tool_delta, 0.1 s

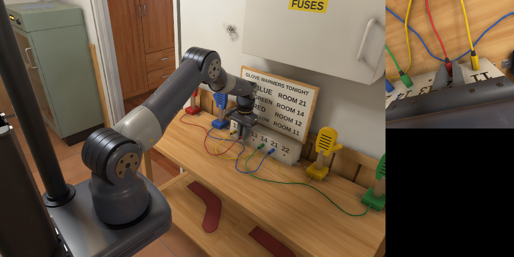R 213 655 1000, 0 100 0, -68 0 74, 13. Base. Camera 699, 0 52 85, 100 1 0

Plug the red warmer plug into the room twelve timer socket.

R501500501500501500519 B500500500
